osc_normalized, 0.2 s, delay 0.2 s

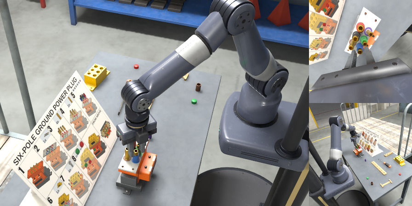R 410 362 985, -1 0 -100, -71 -71 0, 27. Base. Camera 187 1100 1893, 17 -72 -68, -96 -27 4

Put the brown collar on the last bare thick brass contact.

[-0.045, -0.251, 0.052, 0.002, -0.001, 0.184, 0.30, 0.000, 0.000, 0.000]
